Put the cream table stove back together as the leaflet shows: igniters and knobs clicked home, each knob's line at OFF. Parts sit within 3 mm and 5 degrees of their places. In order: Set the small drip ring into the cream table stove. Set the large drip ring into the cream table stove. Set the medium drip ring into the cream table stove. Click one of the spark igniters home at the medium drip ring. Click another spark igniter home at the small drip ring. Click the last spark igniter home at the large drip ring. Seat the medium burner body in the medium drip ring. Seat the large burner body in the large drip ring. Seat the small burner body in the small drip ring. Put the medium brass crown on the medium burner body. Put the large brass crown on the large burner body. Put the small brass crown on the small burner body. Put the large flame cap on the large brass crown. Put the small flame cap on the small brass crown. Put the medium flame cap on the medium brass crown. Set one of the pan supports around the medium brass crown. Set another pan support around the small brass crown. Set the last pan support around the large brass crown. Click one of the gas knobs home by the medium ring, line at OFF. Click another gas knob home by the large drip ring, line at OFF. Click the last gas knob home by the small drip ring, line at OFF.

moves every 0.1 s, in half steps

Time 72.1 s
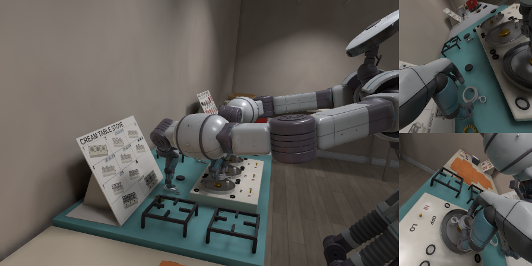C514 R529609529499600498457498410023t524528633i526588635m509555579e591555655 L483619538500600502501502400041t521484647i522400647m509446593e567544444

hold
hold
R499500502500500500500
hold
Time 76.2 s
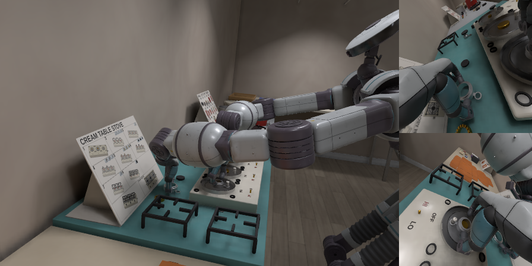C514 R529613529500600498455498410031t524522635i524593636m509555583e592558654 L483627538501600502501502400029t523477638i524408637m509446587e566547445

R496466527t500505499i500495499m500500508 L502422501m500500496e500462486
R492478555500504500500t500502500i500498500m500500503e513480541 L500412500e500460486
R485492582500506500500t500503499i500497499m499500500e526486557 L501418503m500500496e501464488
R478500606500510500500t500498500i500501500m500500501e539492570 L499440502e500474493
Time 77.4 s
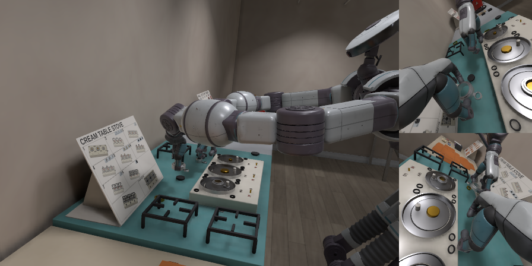C514 R518608588499600498440498420026t524526633i525590635m509554593e615552689 L491606542500600501508501400030t523477637i524408637m509444578e569537438

R479506623500510500500e546492543 L566500538502482501500
R477520622502510501500 L568500539501482498500
R478536621503512499500 L568498539501484498500e510478482
R479556612501510498500 L568502539500484500500e509480484
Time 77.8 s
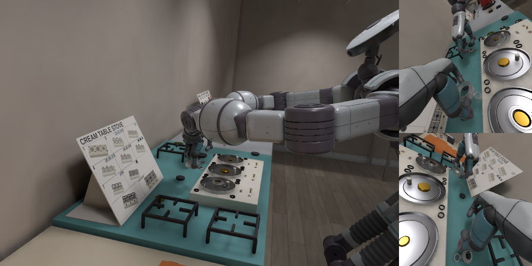C514 R514612613499600498435498424026t524526633i525590635m509554593e624552696 L505606550500600502520501402030t523477637i524408637m509444578e572534433

R482560601500508500500 L568500539500484500500
R486548573502506501500 L567498541501482498500
R493532546502504501500 L568498539503484499500
R495512518 L568498539502484501500
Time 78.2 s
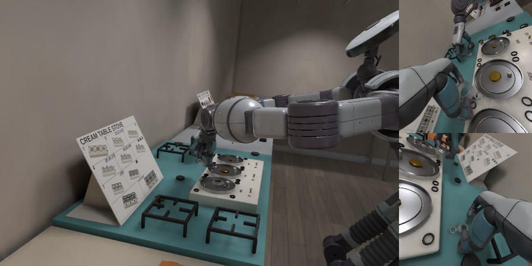C514 R511622629499600498431498427026t524526633i525590635m509554593e628556699 L518606558500600502532502405030t523477637i524408637m509444578e573531431

R498506506 L569500537500484500500
Re500494500 L568500539500482500500
L565500540500484500500
L558502535500486500500
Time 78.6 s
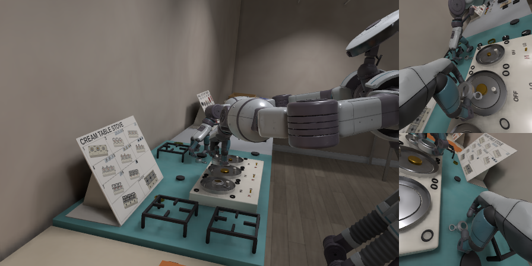C514 R511622630499600498431498427026t524526633i525590635m509554593e629556699 L532605566499600502543502410030t523477637i524408637m509444578e573531432

L547506527500488500500
L529512518
L514516507500496500500e495504507
L506512502
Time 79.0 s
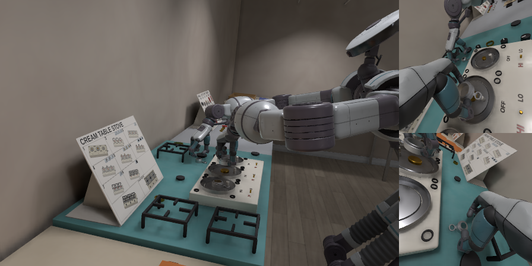C514 R511622630499600498431498427026t524526633i525590635m509554593e629556699 L539608570499600502548502413030t523477637i524408637m509444578e571533434

hold
L500500500
hold
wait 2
R500502500500502500500 L500502500
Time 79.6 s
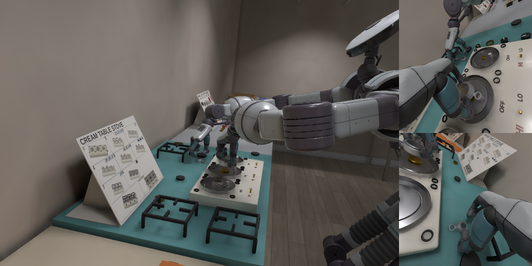C514 R511622630499600498431498427026t524526633i525590635m509554593e629556699 L539608570499600502549502413030t523477637i524408637m509444578e571533434

R502506501 L500506500501500498500
R502510501500502500500 L500508500
R502514501 L498510499501498498500
R500514500 L499510502
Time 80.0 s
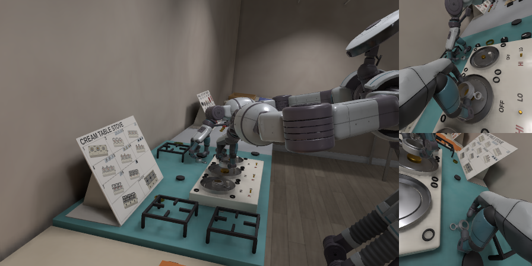C514 R511625630499600498430498428026t524526633i525590635m509554593e629557699 L539610570500600503549502413030t523477637i524408637m509444578e571534434

R500512500 L500512500
R498510499 L502512501
R498510499 L500512500
R500512500 L500512500
